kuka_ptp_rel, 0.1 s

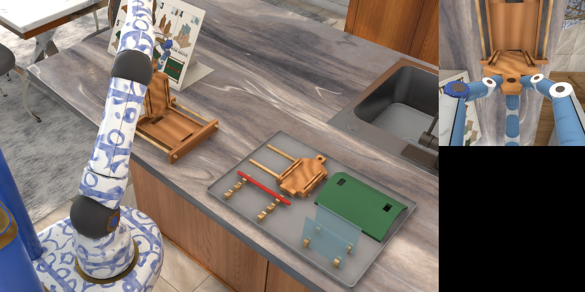R joints -14 38 41 55 -25 93 -104, 513 304 1138, 2 0 -100, -87 49 -1, 17, tips 0 -22 145, 17 11 146, -6 4 140. Torso joints 530. Base. Camera -276 -690 1941, 55 50 -67, 67 -74 0

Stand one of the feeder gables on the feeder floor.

PTP_REL {A1 0.43, A2 -0.19, A3 0.24, A4 1.50, A5 0.03, A6 -1.14, A7 -0.61}
GRIP(2.0)
